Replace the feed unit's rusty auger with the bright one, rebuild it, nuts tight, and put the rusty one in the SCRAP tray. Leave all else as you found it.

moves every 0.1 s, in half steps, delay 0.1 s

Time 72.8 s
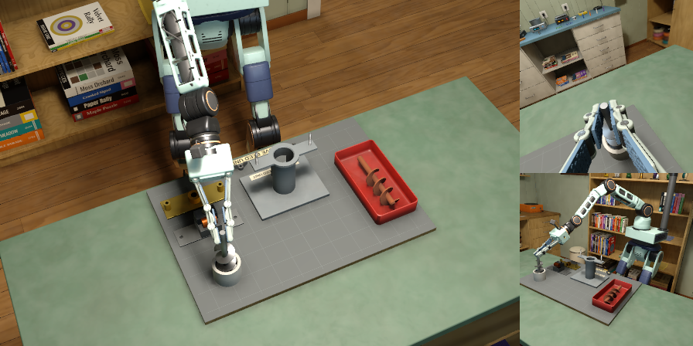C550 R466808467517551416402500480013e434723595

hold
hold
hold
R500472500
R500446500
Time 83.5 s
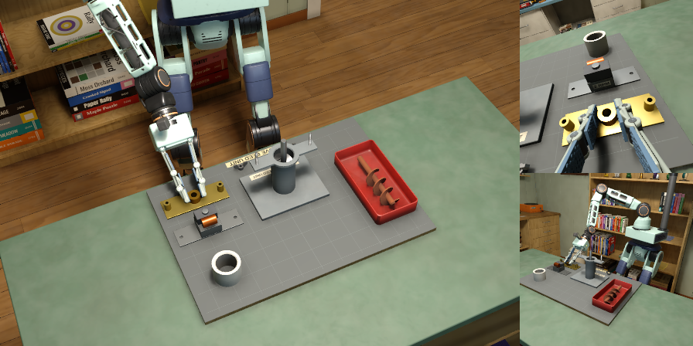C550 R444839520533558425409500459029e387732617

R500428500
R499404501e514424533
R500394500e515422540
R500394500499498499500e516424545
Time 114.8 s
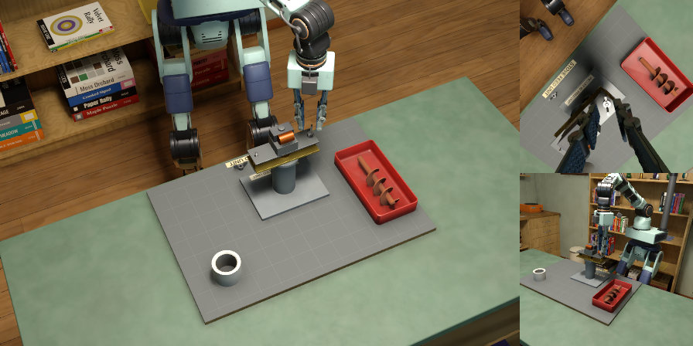C550 R514794533500600500600500493027e458713599

R500500500500500500500
hold
R500502500500502500500
R500512500500512500500
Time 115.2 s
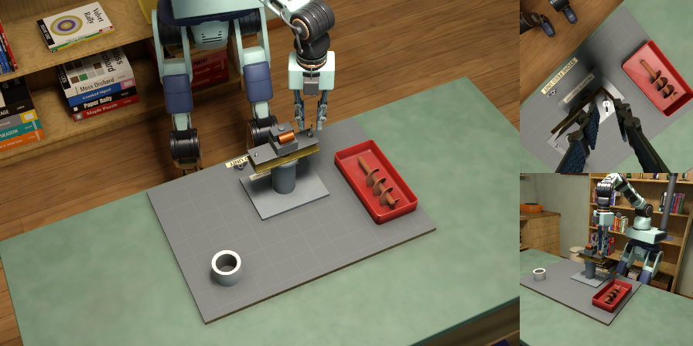C550 R514794533500600500600500493027e458713599

R500520500500522500500
R500522500500524500500
R501518499500520500473
R501510499500512500500
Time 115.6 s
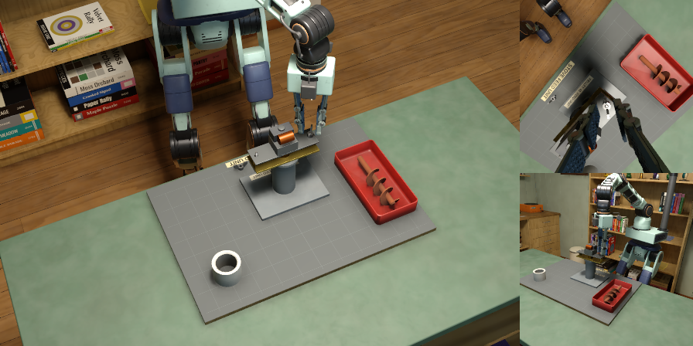C550 R514798533500600500598500479027e458714599

R500502500
hold
R500500500
hold
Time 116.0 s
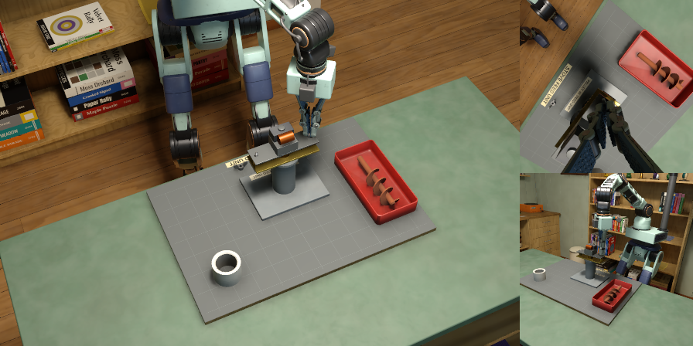C550 R514799532500600500597500476003e458714599

R500500500500504500500
R500500500500528500500
R500500500500554500500
R500500500500566500500
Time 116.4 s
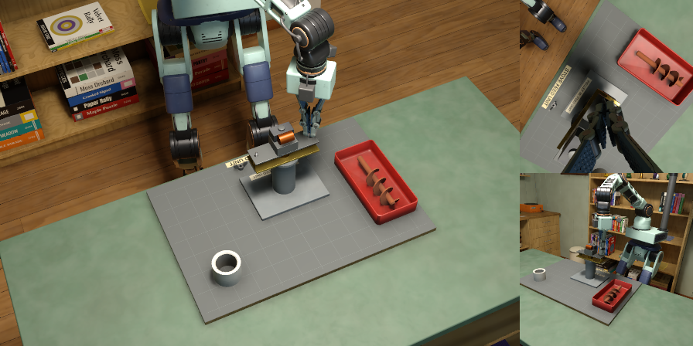C550 R514799532500600500590500456003e459713599

R500500500500568500500
R500500500501568499500e505494503
R500500500501566499500
R501500499501556499500
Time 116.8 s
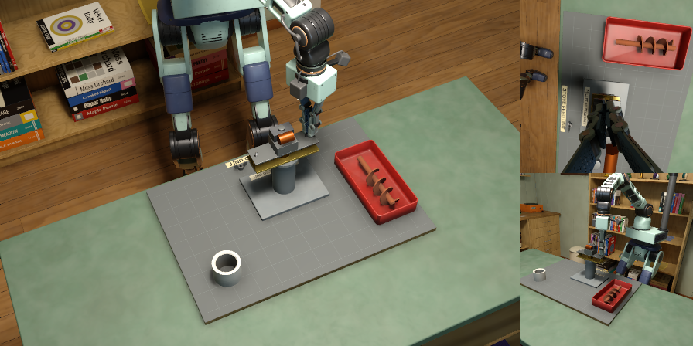C550 R514799533500600500557500418003e462711601

R501500499501548499500
R501498499501544499500
R501498499500542500500
R501498499499542499500e501496501
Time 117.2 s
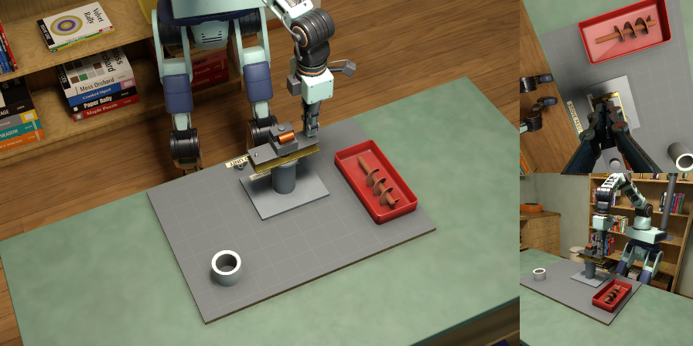C550 R514799533500600500527500404003e464710602

R501498499499544499500
R501498499501544499500
R501498499501542499500
R501498499499532499500
